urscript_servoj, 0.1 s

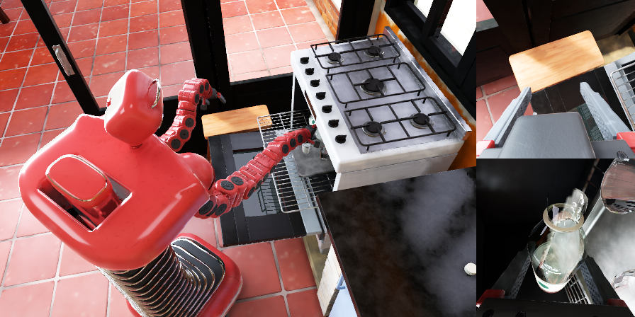R joints 13 21 -7 6 -37 -8 -51, 914 -253 93, 88 -20 -43, -39 18 -90, 65. L joints 38 18 -26 18 -34 -34 13, 752 292 150, 48 10 -87, 46 -87 16, 80. Torso joints 437. Camera -274 -725 1428, 47 42 -78, 59 -81 -8
servoj([0.2325, 0.3602, -0.1241, 0.0978, -0.6474, -0.1373, -0.8891]) # right
rq_move(46) # right
servoj([0.6625, 0.3130, -0.4498, 0.3127, -0.5847, -0.5874, 0.2265]) # left
rq_move(0) # left
set_torso([0.437])

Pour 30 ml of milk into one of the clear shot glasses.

servoj([0.2247, 0.3604, -0.1139, 0.0956, -0.6408, -0.1297, -0.8653]) # right
rq_move(78) # right
